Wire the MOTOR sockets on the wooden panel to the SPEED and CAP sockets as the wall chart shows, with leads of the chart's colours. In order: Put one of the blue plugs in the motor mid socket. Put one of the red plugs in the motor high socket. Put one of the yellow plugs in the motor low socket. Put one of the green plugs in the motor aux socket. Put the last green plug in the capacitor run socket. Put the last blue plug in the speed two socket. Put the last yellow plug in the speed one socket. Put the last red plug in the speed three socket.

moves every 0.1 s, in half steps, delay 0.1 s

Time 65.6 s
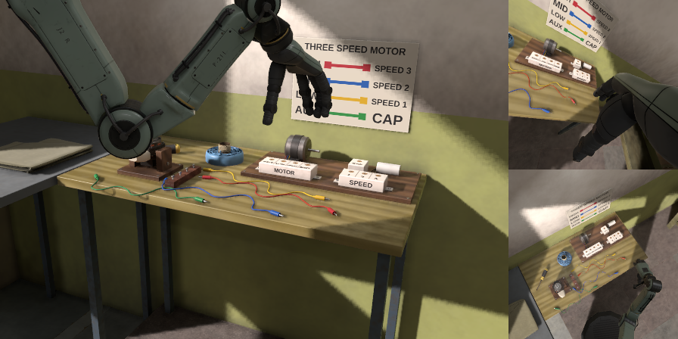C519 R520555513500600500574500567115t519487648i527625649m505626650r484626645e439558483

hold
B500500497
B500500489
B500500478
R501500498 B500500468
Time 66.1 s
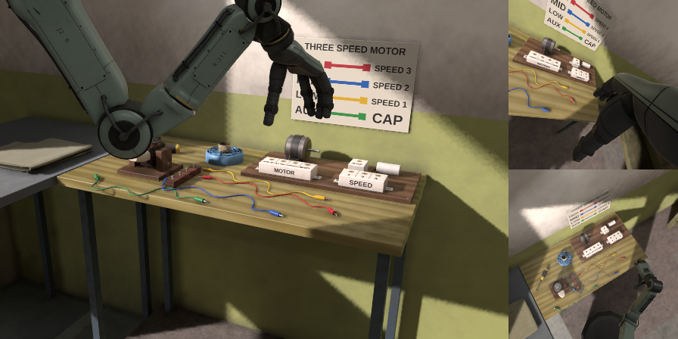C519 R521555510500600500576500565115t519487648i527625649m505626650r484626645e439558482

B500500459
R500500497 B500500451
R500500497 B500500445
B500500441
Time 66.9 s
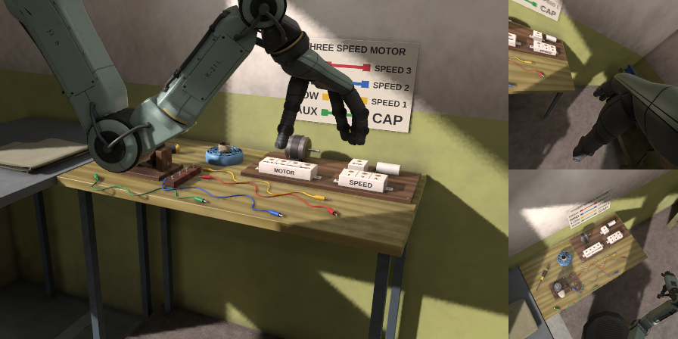C519 R528556463500600500593500538115t519487648i527625649m505626650r484626645e442558463

B500500447
B500500454
B500500462
B500500472
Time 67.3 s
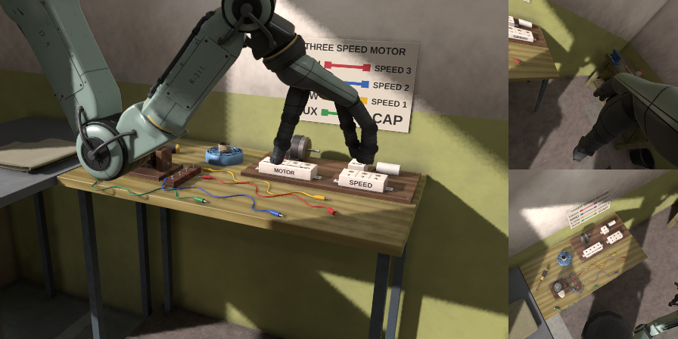C519 R526556440500600500597500523115t519487648i527625649m505626650r484626645e441558453

R500500503 B500500482
hold
R500500503 B506500499
B516500501
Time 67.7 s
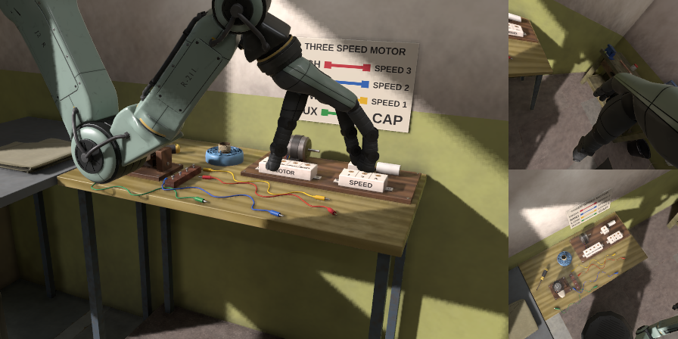C519 R525556433500600500598500519115t519487648i527625649m505626650r484626645e440558449

B528500500
B538500500
B547500500
B553500500
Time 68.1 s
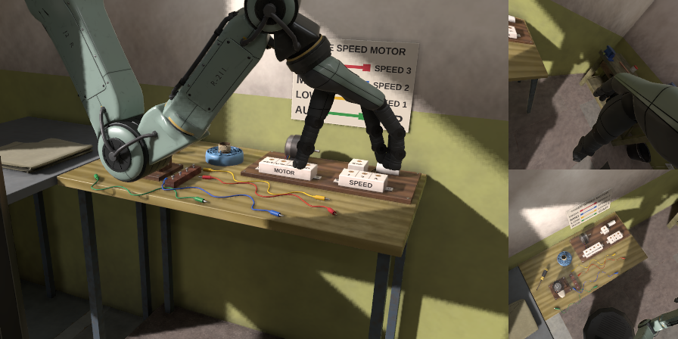C519 R538555436500600500598500519115t519487648i527625649m505626650r484626645e451558452

B555500500
B555500500
B552500500
B546500500
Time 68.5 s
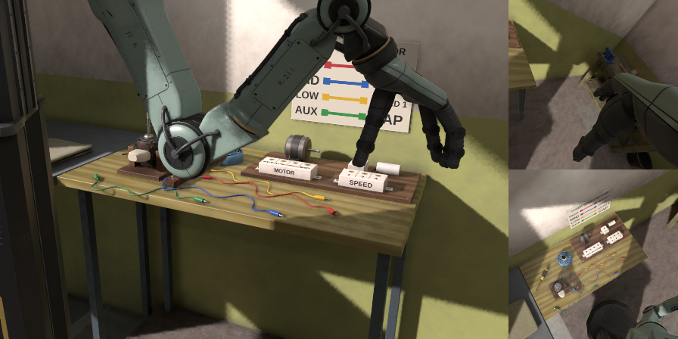C519 R562556441500600500598500519115t519487648i527625649m505626650r484626645e474558456

R497498500 B537500500
B527500500
B515500500
hold
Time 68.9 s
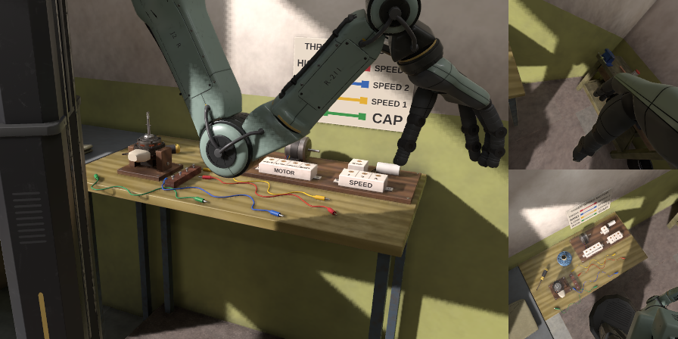C519 R577556444500600500598500519115t519487648i527625649m505626650r484626645e491558459

hold
hold
hold
hold
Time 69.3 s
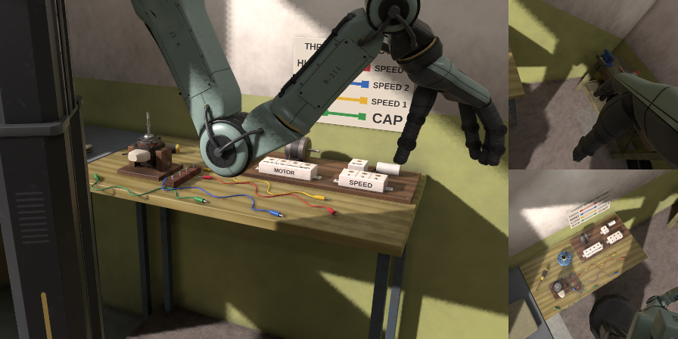C519 R576555443500600500598500519115t519487648i527625649m505626650r484626645e492558459

hold
Ri499500500m500494500r500499500
Ri496500500m500466495r500479501
Ri494500500m501437471r500444487
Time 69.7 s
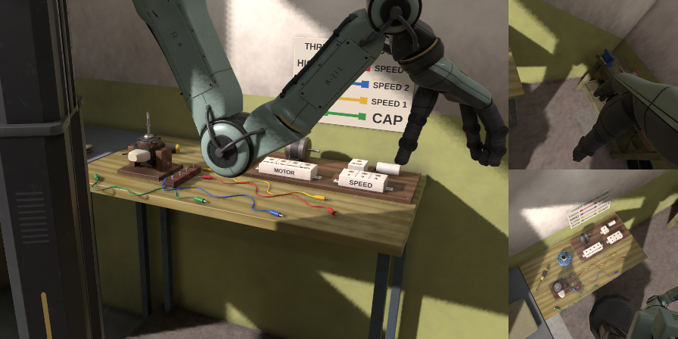C519 R576556444500600500598500519115t519487648i527625649m505621650r484625646e492558459

Ri494500499m502440450r502427452
Rm503465449r503450440
Rm502489469r502480454
hold
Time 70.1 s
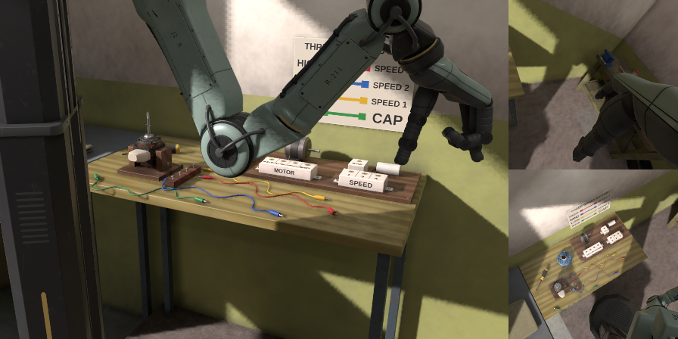C519 R577556444500600500598500519081t519487647i520621650m507554597r486549593e492558459

Rm500499496r501499492
R500500503t500501500i499500500r500501495
R502506521500496500500t500504501i499497500r500501497
R502514546502490501500t500508501i500494500
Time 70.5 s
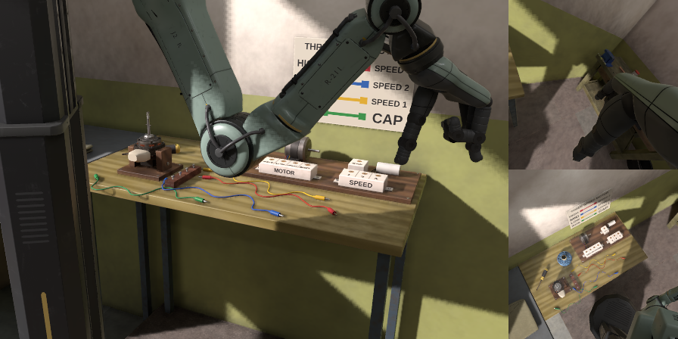C519 R577556444500600500598500519079t520488648i520619650m508552590r487548580e492558460

R503520576504484501500t500510501i500491500
R505526597504480501500t500511500i500490499
R507528605504478501500t500510500i500490500
R506530607504478501500t500510500i500490496
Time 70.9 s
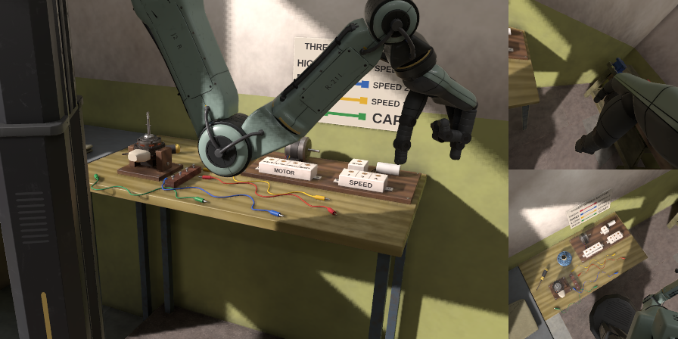C519 R578561462499600502595500531060t520500649i519607650m508552589r486548580e490560465

R504530606506478502500t500509499i500490490
R500530605506478502500t500510493i501490485
R494528603506478502500t501511486i502491485
R487528606506476502500t501510484i502491491
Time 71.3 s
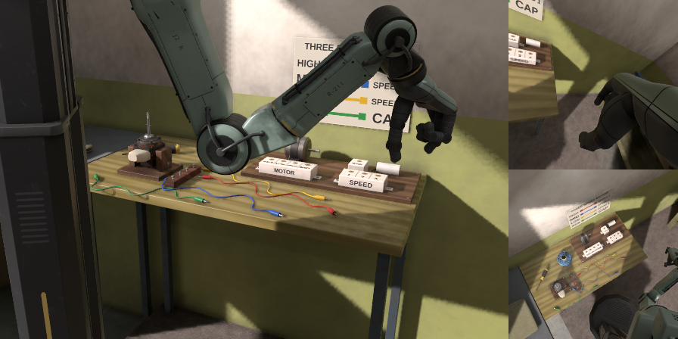C519 R578567485497600505588500547040t520514645i520593637m508552589r486548580e488561473

R478530604506478502500t502508487i502491496
R471530600506478502500t501508493i501490499
R467530599506478502500t501509497i501490500
R464530600506478502500t500509499i501495500
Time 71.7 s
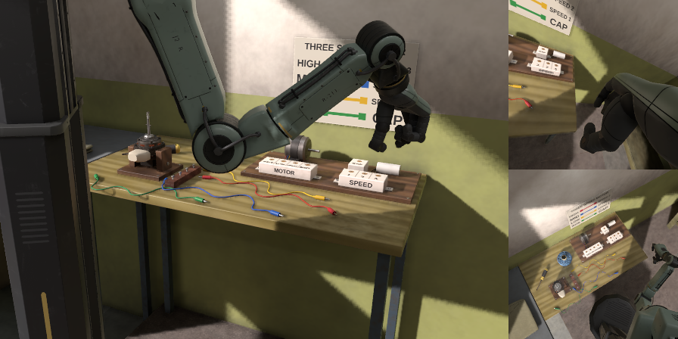C519 R573574508494600507579500562022t522525629i523581631m508552589r486548580e484563479

R463530598506480502500i500495500
R459530596505480503500t500506500i500497500
R452530593505478503500t500507500
R445530589507478505500t501502498i501494497m500500499r500500499
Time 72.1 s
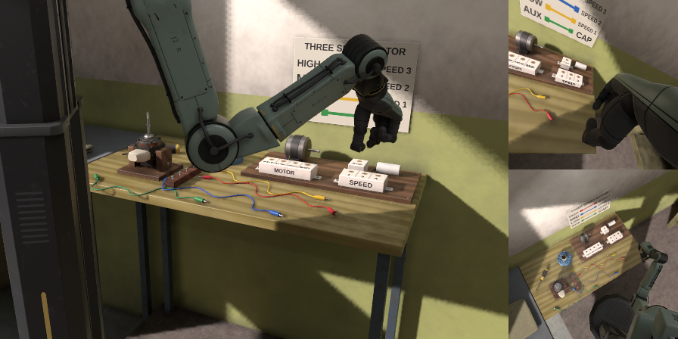C519 R564580530490599509568500574010t522534629i523575631m508552589r486548580e479564483

R439530584507478505500t500498499i500499499m500501500r501500500
R432530582505480503500t500499500m500500501r500500501
R429530580505480503500i500500501m500500501r500500501
R429530577504478505500t501509497i502492497m500500498r500500497
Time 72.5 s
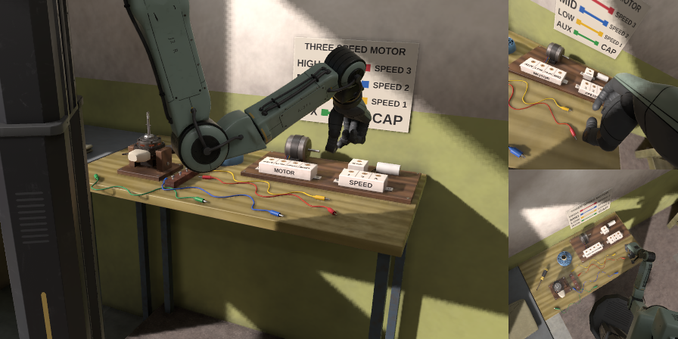C519 R550587549486599510555499584009t522535628i524574630m508552589r487548580e473565486

R427530573504478505500t500502500i500501500m500501500r500500499
R423530571504480505500t499501501i499503501m500500501
R418530565504480505500t499498502r500500502
R413530558504478505500r500500501
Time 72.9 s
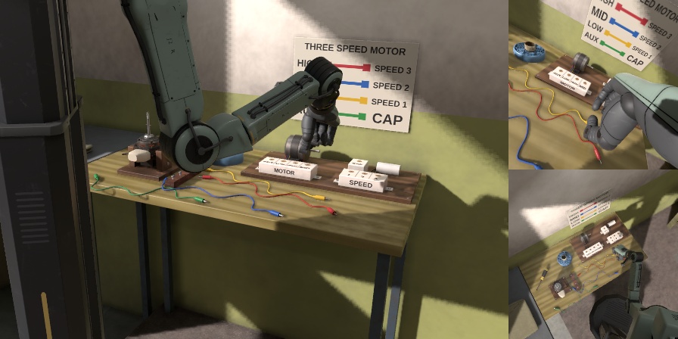C519 R533594565481598509541500591005t522539629i524573630m508553590r487548579e468566488

R408530550504478505500
R406530546503480507500
R406530544503480507500
R404530543503480507500
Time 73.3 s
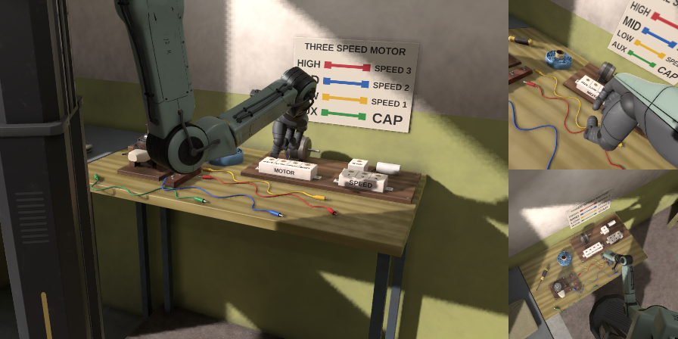C519 R513600576476597506525500597006t522538629i524574631m508552590r487548580e462567487

R401532536503480507500
R399530529504480505500
R399530519501480506500
R396530512501482506500
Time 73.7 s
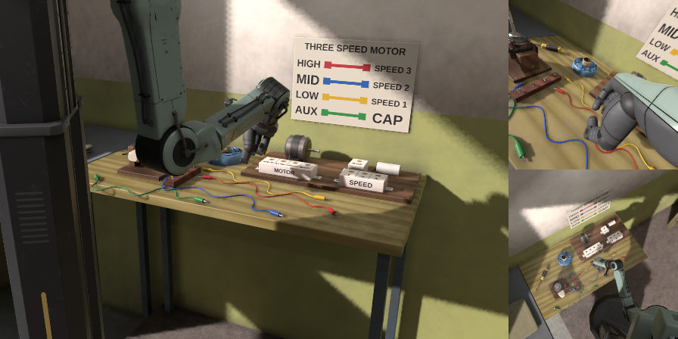C519 R491607584472596503510500600006t522538629i524574631m508552590r487548580e457567485

R397532508501482506500
R396532505501482506500
R401532506501482506500
R407534503500482507500
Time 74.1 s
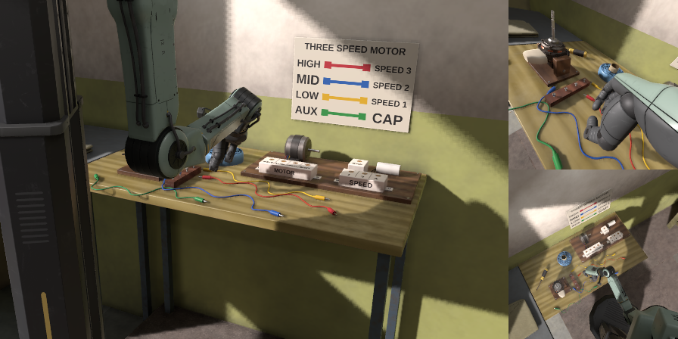C519 R468614585469595498496500600006t522538629i524574631m508552590r487548580e453568480

R439538503499486504500
R472540502500490503500
R492526501
hold
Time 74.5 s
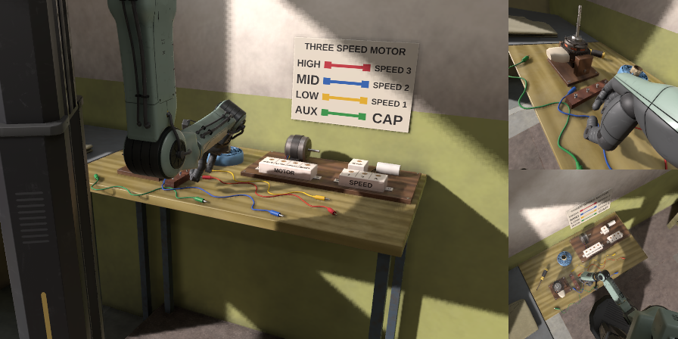C519 R456622586467594495486501599006t522538629i524574631m508552590r487548580e452568480

R503500500
hold
R500502500
R497512508
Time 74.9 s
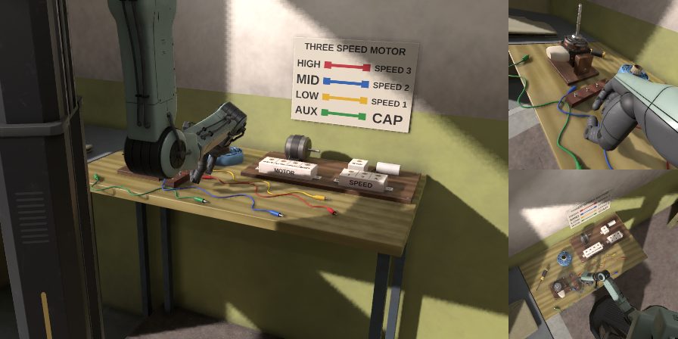C519 R456623586466594495486500599006t522538629i524574631m508552590r487548580e453568480

R497524515
R498528513
R500526507
R500522503
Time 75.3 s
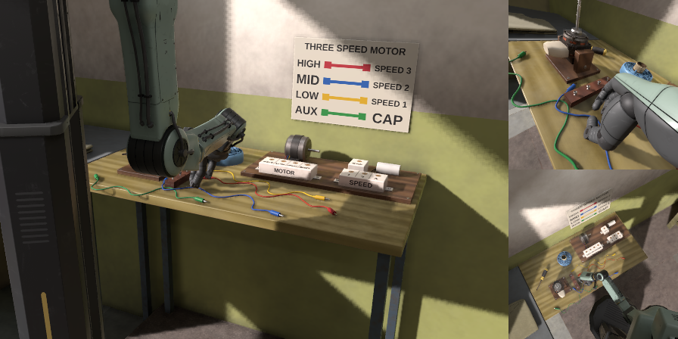C519 R456628588466594495486500599006t522538629i524574631m508552590r487548580e453568482

R500518500
R500512500
R500506500500500500500
hold
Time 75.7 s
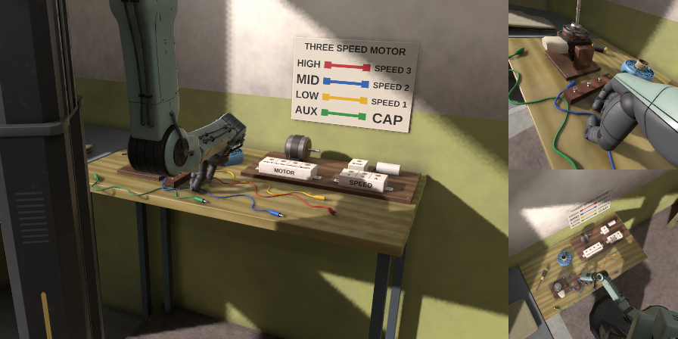C519 R456630589466594495486500599005t523539628i524574630m508552590r487548580e454568482

Rt500503501i501497500
R500506500t500505500i501495500
hold
Ri500495500
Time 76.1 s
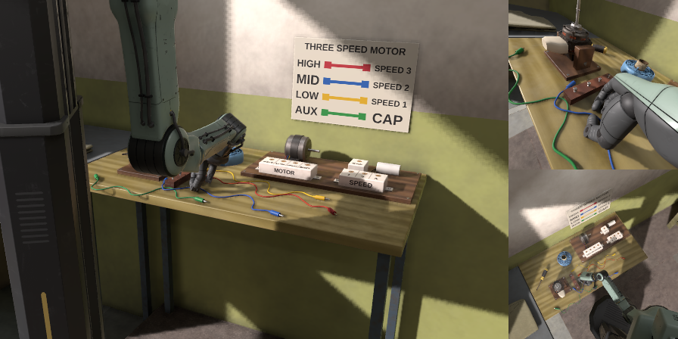C519 R456630589466594495486500599000t523542628i525570630m508552590r487548580e454568483

Rt499502501i500496501
R498506499i500496501
Rt499503501i500495501
Rt499503501i500496500
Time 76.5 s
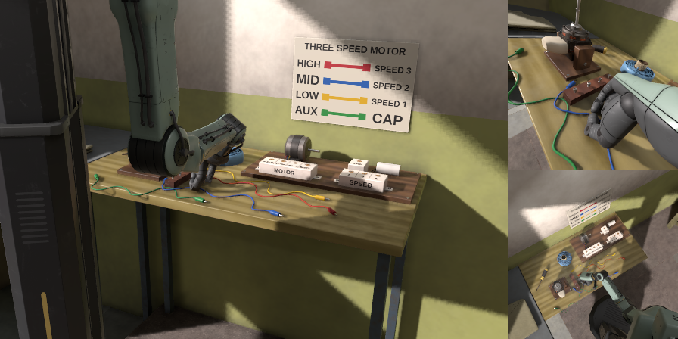C519 R456630589466594495486500599000t523544628i525566631m508552590r487548580e454568483

Rt499504501
hold
Rt500504500i501497499
Ri501495498
Rt499501500i500498499
Rt499501499i500497498m500500499r500500499
Rt500504498i501495497m500500496r500500497
Rt500506497i501493496r500500496
